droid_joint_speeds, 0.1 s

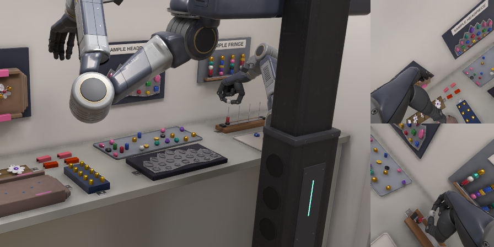R joints -12 12 35 111 21 -92 -40, 454 -243 921, 5 2 -100, 93 37 5, 5, tips 18 32 106, 19 59 108, 7 45 64, -10 41 58, -22 41 52. L joints 91 69 -43 116 79 -104 10, 355 402 1149, 0 0 -100, -100 0 0, 96, tips 15 12 123, 21 -106 124, 4 -106 125, -13 -107 122, -28 -104 102. Torso joints 625. Base. Camera -941 947 1434, 77 -55 -31, -57 -82 6

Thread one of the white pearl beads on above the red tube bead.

[0.00, -0.15, 0.04, -0.07, 0.14, 0.20, -0.05, 0.99, 0.000, 0.000, 0.000, 0.000, 0.000, 0.000, 0.000, 0.000, 0.000, 0.000, 0.000, 0.000, 0.000, 0.000, 0.000, 0.00, 0.00, 0.00, 0.00, 0.00, 0.00, 0.00, 0.00, 0.000, 0.000, 0.000, 0.000, 0.000, 0.000, 0.000, 0.000, 0.000, 0.000, 0.000, 0.000, 0.000, 0.000, 0.000, 0.000, 0.000, 0.000, 0.00]
